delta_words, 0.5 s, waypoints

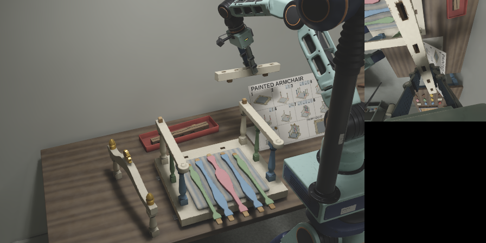R 246 816 1589, 34 94 5, -42 10 90, 29. Base. Camera 1169, -3 56 83, 100 5 0

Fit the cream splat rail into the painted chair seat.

R up 1 close 29 B476583502
